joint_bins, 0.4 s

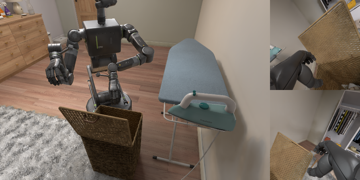R joints 38 23 17 128 23 -95 25, 521 -341 936, 49 16 -86, 83 -39 41, 60, tips 15 9 124, 21 84 126, 4 84 125, -12 85 122, -27 87 109. L joints 83 10 -96 93 17 -71 85, 557 -79 732, 30 -8 -95, -92 23 -31, 69, tips 15 -5 125, 21 -89 125, 4 -89 125, -13 -89 122, -28 -92 108. Torso joints 161. Camera 1347 -260 1400, -74 32 -59, 40 92 0

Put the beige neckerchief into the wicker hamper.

done
